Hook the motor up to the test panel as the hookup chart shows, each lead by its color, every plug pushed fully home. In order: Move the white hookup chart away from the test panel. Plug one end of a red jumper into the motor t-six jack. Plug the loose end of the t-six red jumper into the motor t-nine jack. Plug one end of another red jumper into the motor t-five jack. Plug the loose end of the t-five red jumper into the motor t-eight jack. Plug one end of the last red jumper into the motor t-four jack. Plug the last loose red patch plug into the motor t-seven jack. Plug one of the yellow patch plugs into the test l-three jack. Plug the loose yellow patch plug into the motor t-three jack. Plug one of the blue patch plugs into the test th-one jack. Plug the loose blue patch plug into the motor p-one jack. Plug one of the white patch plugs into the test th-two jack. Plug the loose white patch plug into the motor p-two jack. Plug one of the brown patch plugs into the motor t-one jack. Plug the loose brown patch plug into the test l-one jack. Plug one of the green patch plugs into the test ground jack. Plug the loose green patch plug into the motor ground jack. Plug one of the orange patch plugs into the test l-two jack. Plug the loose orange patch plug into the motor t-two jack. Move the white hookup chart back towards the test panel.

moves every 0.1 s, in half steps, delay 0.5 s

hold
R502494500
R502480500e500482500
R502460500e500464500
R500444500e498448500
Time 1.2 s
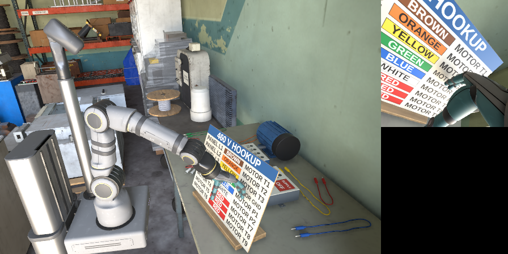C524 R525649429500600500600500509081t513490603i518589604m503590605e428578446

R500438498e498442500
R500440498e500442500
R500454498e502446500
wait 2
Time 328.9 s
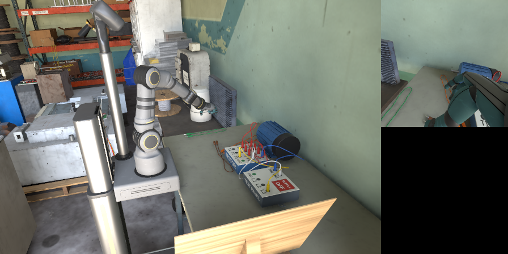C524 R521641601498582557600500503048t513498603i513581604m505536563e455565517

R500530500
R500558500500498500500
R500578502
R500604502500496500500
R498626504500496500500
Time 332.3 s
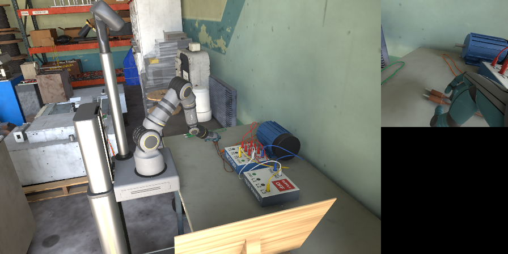C524 R526687604502582557600500496017t514518590i514559591m505536562e487584535

R510506501
R508504502502506500500
R506502500
hold
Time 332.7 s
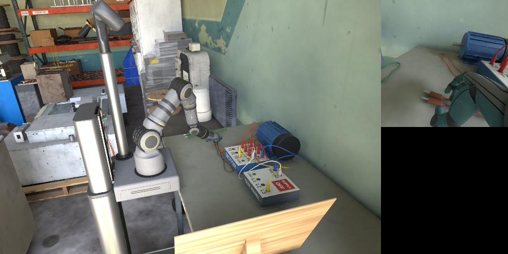C524 R528688605505582557600500491017t514519591i514561591m505536562e487585537

hold
hold
R502506500
R502514500e512514501
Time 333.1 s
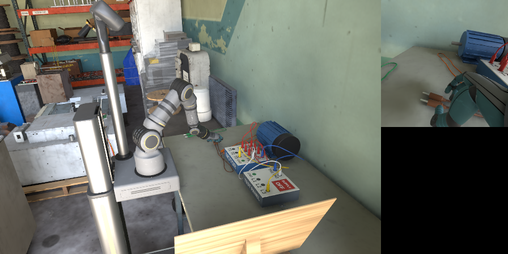C524 R529689605507582557599500488017t514519591i514561591m505536562e488587538

R502524502e518522505
R502530502
R500530504
R500524502
R500516502
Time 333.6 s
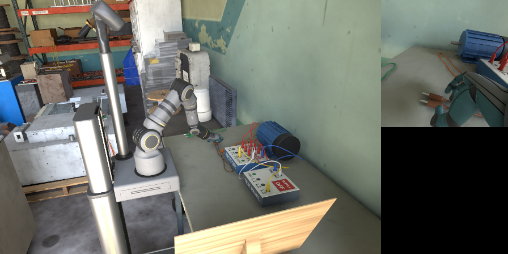C524 R529690605507582557599500488017t514519591i514561591m505536562e488587538

hold
Rm500500501
Rt499499500
hold
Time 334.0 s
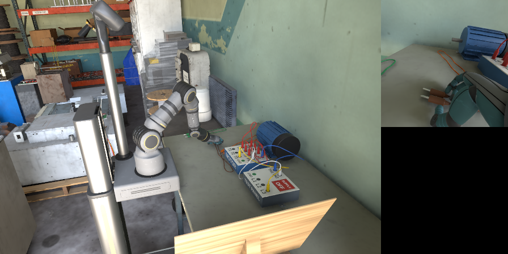C524 R529694606507582557599500488017t514519591i514561591m505536562e491591539

hold
hold
Rt500504501i500496501
hold
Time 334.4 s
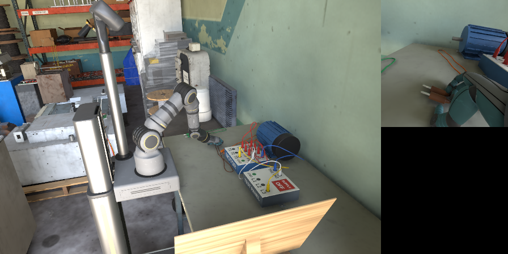C524 R529694606507582557599500488018t514518590i514561591m505536562e492592539

Ri500496500
Rt500503500i500501500
Ri500501500
Rt499503500
